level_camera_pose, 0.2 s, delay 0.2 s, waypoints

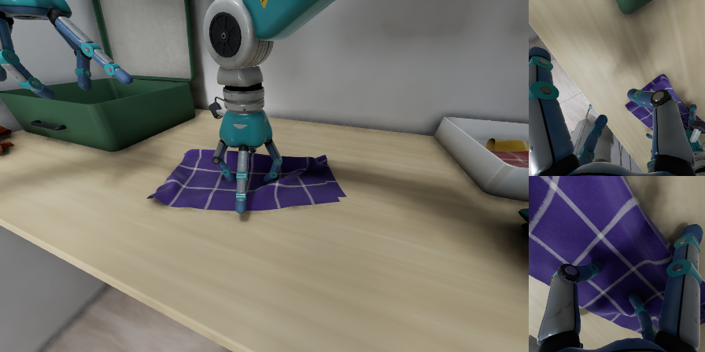R -30 202 296, 0 100 0, 100 0 -4, 56, tips 0 -34 123, 95 0 110, 0 35 123, -96 0 108. L -285 44 298, 0 100 0, 6 0 100, 44, tips 0 29 123, 96 0 108, 0 -29 123, -93 0 111. Base. Head 4 34. Camera 1015, 0 56 83, 100 0 0
R492551324500600500600500496056t500500500i500500500m500500500r500500500 L429511325500600500506500600044t500500500i500500500m500500500r500500500 B500500500 E500500

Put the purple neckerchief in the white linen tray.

R492551324500600500600500496055i502500498 Lt500501500r497500497 B499500500
